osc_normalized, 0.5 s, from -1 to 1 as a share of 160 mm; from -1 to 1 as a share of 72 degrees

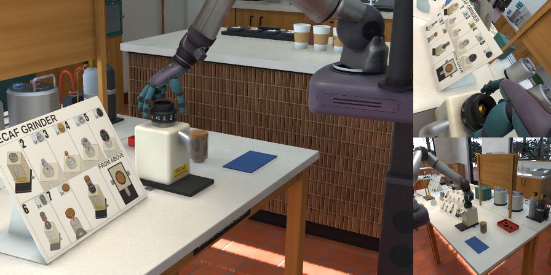R 568 74 208, 0 -1 -100, 81 59 -1, 88, tips 15 -5 124, 23 98 125, 7 99 125, -10 41 63, -21 39 58. Base. Camera -216 1616 675, 37 -88 -30, -92 -39 1

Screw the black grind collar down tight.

[0.000, 0.002, -0.002, 0.001, 0.001, 0.787, -0.85, 0.000, 0.000, 0.000, 0.000, 0.000, 0.000, 0.000, 0.000, 0.000, 0.000, -0.006, 0.009, -0.005, 0.001, 0.007, 0.000, 0.000, 0.000]
